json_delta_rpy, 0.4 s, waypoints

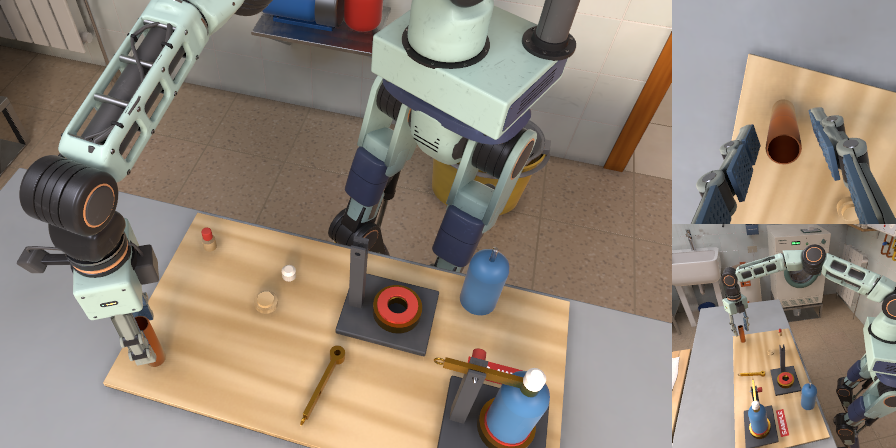R 700 -1 953, 0 0 -100, -57 -82 1, 52. Camera 820 450 1687, -46 -41 -79, -66 75 0

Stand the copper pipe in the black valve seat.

{"arm": {"position": {"x": 0.3, "y": -0.2, "z": -0.1}, "rotation": {"roll": 0.3, "pitch": -0.1, "yaw": 0.1}, "grip": 0.13}}
